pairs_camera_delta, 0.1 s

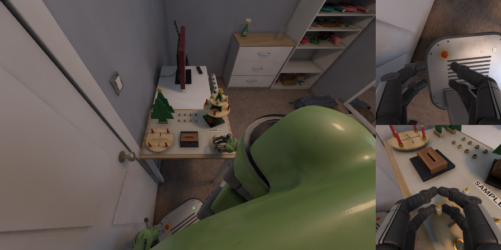R 180 121 828, -70 3 72, 50 -69 52, 0, tips 18 -7 146, 18 7 146, -18 12 147, -18 -11 147. L -213 703 838, 5 53 85, 91 -38 19, 39, tips 18 28 147, 18 -28 147, -18 -28 147, -18 28 147. Base. Head -31 53. Camera 1573, 0 -60 -80

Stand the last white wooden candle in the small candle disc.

R: position x=+0 y=+0 z=-1 grip=+16 thumb thumb_x=+0 thumb_y=-11 thumb_z=+0 index index_x=+0 index_y=+11 index_z=+1 middle middle_x=+0 middle_y=+6 middle_z=-1 ring ring_x=+0 ring_y=-7 ring_z=-1 | L: position x=+0 y=+0 z=+0 grip=+1 index index_x=+0 index_y=+0 index_z=+0 middle middle_x=+0 middle_y=+0 middle_z=+0 ring ring_x=+0 ring_y=+0 ring_z=+0 | base forward=+0 left=+0 turn_left=+0.0 | head pan=+0.1 tilt=+0.0
